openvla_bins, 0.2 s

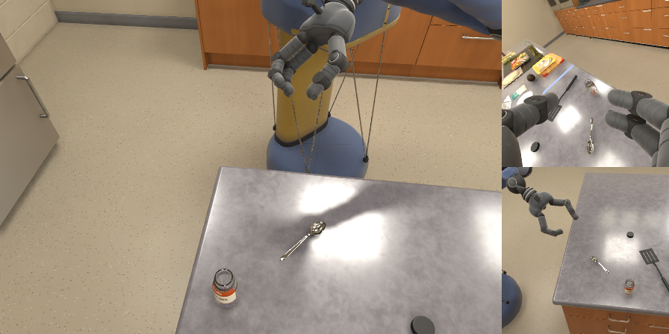R 84 -146 701, -46 88 -13, -58 -19 79, 62, tips 0 -48 175, 15 36 164, -15 36 164. Camera 758, -2 -65 -76

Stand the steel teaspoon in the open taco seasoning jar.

130 137 132 122 156 118 82 128 135 119 128 128 127 128 128 127
